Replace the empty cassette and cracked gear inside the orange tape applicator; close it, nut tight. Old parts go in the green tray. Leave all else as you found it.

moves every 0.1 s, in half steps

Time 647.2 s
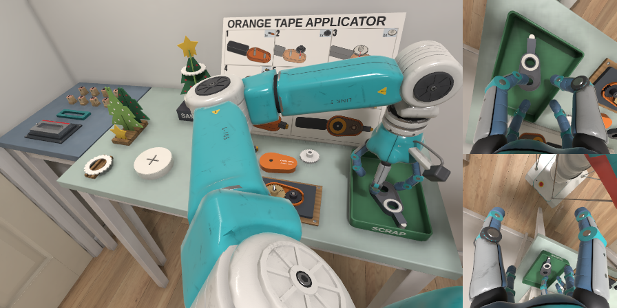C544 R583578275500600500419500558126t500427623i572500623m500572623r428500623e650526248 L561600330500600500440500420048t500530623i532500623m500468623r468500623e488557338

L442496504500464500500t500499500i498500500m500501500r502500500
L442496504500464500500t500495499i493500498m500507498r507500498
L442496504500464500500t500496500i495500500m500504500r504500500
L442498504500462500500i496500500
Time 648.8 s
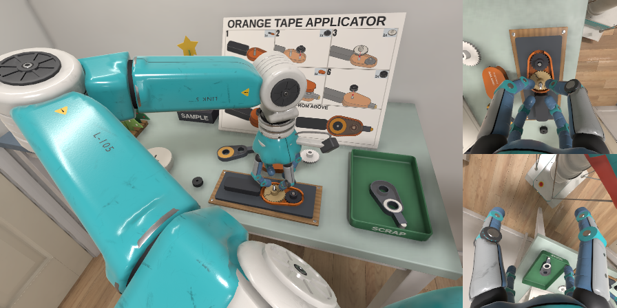C544 R583578275500600500419500558126t500427623i572500623m500572623r428500623e650526248 L512599334501600500542500409027t500520623i520500623m500480623r480500623e445531311

hold
hold
hold
L500506498
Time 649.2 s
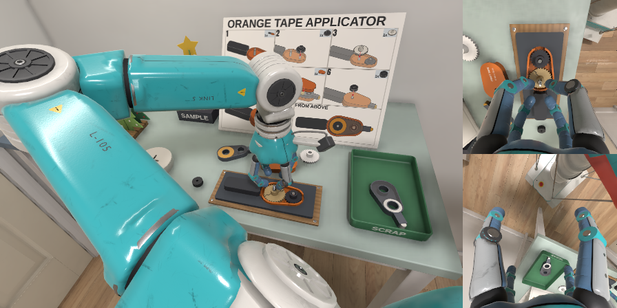C544 R583578275500600500419500558126t500427623i572500623m500572623r428500623e650526248 L512599335501600500544500410027t500520623i520500623m500480623r480500623e444531311

L500518498
L502528498
L502530500
L500528500
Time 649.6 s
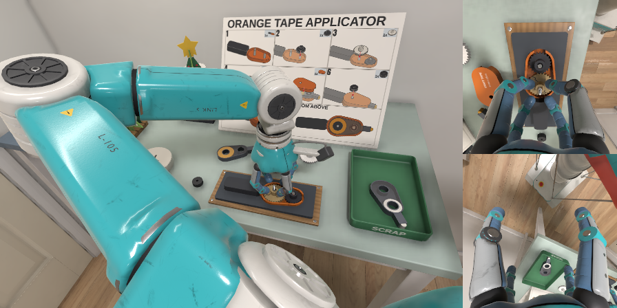C544 R583578275500600500419500558126t500427623i572500623m500572623r428500623e650526248 L512606334501600500544500410027t500520623i520500623m500480623r480500623e445534312

L500520498
L500510498
hold
hold
Lt500496500i496500500m500503500r503500500
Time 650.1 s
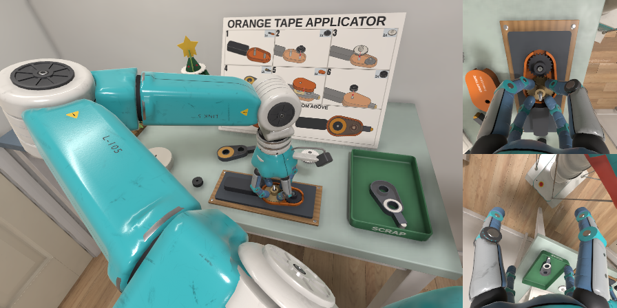C544 R583578275500600500419500558126t500427623i572500623m500572623r428500623e650526248 L512608334501600500544500410027t500520623i520500623m500480623r480500623e445535313

Lt500495500i495500500m500509500r504500500
Lt500495500i495500500m500504500r504500500
Lt500495500i495500500m500505500r504500500
Lt500495500i495500500m500504500r504500500
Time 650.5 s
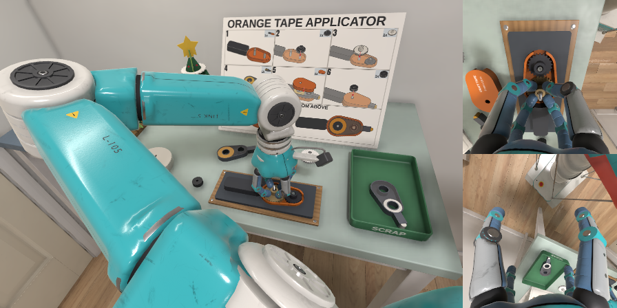C544 R583578275500600500419500558126t500427623i572500623m500572623r428500623e650526248 L512608334501600500544500410016t500514623i515500623m500485623r484500623e445535313

Lr504500500
Lt500498499i497500499m500503499r502500499
Lt500494496i491500495m500509495r508500496
L500496498t500490494i486500491m500515491r513500492
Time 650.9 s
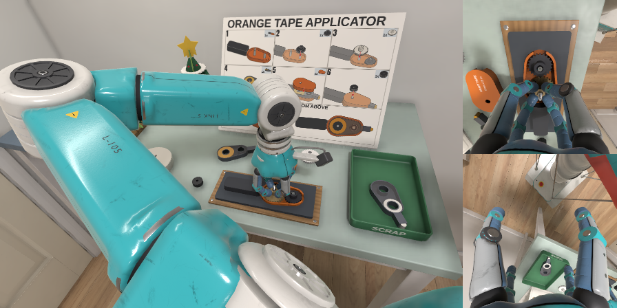C544 R583578275500600500419500558126t500427623i572500623m500572623r428500623e650526248 L512608334501600500544500410011t500512623i512500623m500487623r486500623e445535313

L500480498t500489494i485500491m500516491r515500492
L500462500m500515491
L504450501t500491495i489500494m500512493r511500494
L515450501t500493497i491500496m500510495r508500496
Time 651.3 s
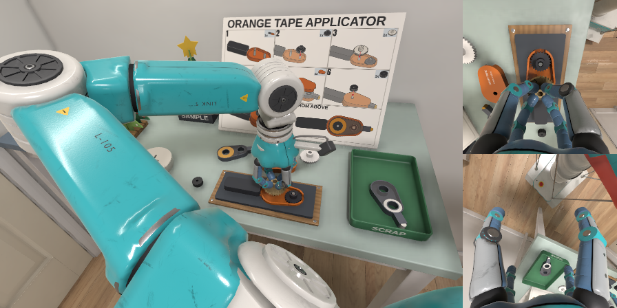C544 R583578275500600500419500558126t500427623i572500623m500572623r428500623e650526248 L512602334500600500544500410010t500512623i511500622m500488622r487500622e445533312

L544468507
L572490514t500493496i491500495
L593504518i490500495e579578578
L604506518500498502500e595570575
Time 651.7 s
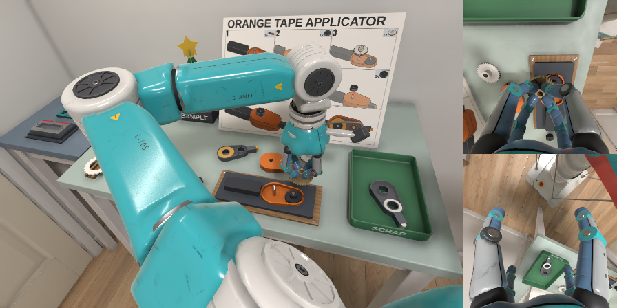C544 R583578275500600500419500558126t500427623i572500623m500572623r428500623e650526248 L529599338500600500544500410011t500512623i511500623m500488623r487500622e455544323

L608504519e607564566
L606506519e606552552
L606508519
L608506519
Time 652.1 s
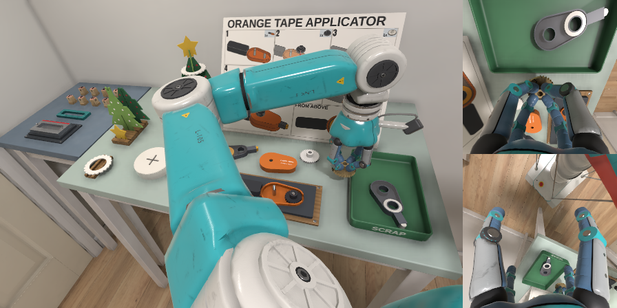C544 R583578275500600500419500558126t500427623i572500623m500572623r428500623e650526247 L552600342499600500544500410011t500512623i511500623m500488623r487500622e478556335

L606504519t500492496m500511494r509500495
L595504517t500491496i488500494m500513493r511500495
L572502512t500492496i490500494m500511494r509500495
L548500507t500491496i488500494m500513493r511500495
